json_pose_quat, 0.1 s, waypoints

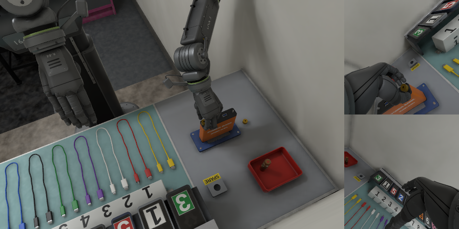R 468 75 379, 0 0 -100, 100 0 0, 81, tips 13 -10 103, 18 89 104, 3 90 105, -11 90 102, -24 88 86. L 492 342 129, 0 1 -100, -100 -9 0, 24, tips 13 -21 105, 20 -57 105, 5 -57 105, -8 -34 55, -18 -33 50. Base. Camera 805 147 774, -50 16 -85, 39 92 -6
{"right": {"position": [0.468, 0.075, 0.379], "rotation": [0.001, -0.707, -0.707, 0.002], "gripper": 0.081, "thumb": [0.013, -0.010, 0.103], "index": [0.018, 0.089, 0.104], "middle": [0.003, 0.090, 0.105], "ring": [-0.011, 0.090, 0.102], "little": [-0.024, 0.088, 0.086]}, "left": {"position": [0.492, 0.342, 0.129], "rotation": [0.001, -0.739, 0.674, 0.003], "gripper": 0.024, "thumb": [0.013, -0.021, 0.105], "index": [0.020, -0.057, 0.105], "middle": [0.005, -0.057, 0.105], "ring": [-0.008, -0.034, 0.055], "little": [-0.018, -0.033, 0.050]}, "base": [0.000, 0.000, 0.000]}

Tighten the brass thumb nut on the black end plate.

{"right": {"rotation": [0.001, -0.707, -0.707, 0.001]}, "left": {"position": [0.503, 0.350, 0.129], "rotation": [0.000, -0.734, 0.679, 0.003], "index": [0.021, -0.058, 0.105], "little": [-0.018, -0.034, 0.050]}}
